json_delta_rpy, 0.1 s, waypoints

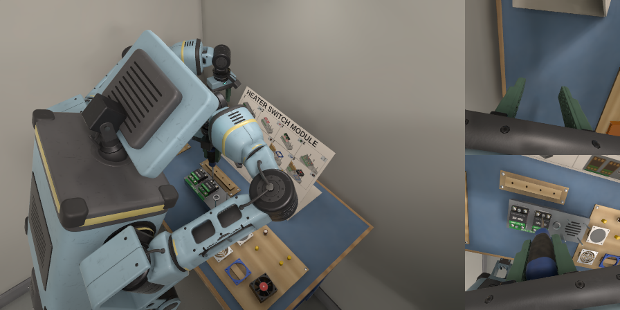R 383 7 212, 0 1 -100, 56 -83 -1, 29. L 601 317 126, 1 0 -100, -100 0 -1, 51. Base. Camera 79 -553 973, 36 53 -76, 85 -53 4

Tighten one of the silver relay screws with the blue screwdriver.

{"right": {"position": {"x": -0.2, "y": -0.5, "z": 0.1}, "rotation": {"roll": -0.5, "pitch": -0.1, "yaw": 29.5}, "grip": 0.00}, "left": {"position": {"x": -0.6, "y": -0.5, "z": -0.1}, "rotation": {"roll": -0.2, "pitch": -0.2, "yaw": 0.0}}, "base": {"forward": 0.5, "left": 0.7, "turn_left": 0.0}}
